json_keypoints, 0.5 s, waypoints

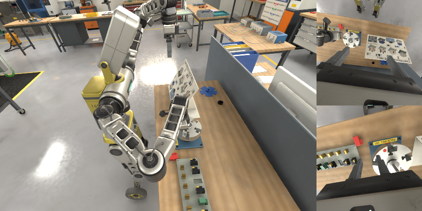R 372 -163 1051, 0 0 -100, -12 99 0, 40. L 329 90 1393, 0 0 -100, 0 100 0, 110. Base. Camera 325 -647 1688, -8 74 -67, 100 4 -7
{"right": {"points": [371.5, -163.1, 1171.4, 375.3, -193.0, 1051.5, 368.1, -133.4, 1051.4]}, "left": {"points": [329.5, 90.3, 1513.0, 329.3, 155.0, 1392.8, 329.4, 25.0, 1393.2]}, "base": [0.0, 0.0, 0.000]}

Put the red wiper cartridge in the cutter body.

{"right": {"points": [353.7, -219.1, 1096.7, 364.9, -247.7, 976.8, 355.1, -188.5, 976.8]}, "left": {"points": [329.1, 89.8, 1513.1, 329.0, 154.6, 1393.0, 329.1, 24.6, 1393.3]}, "base": [-0.1, 0.0, 0.000]}
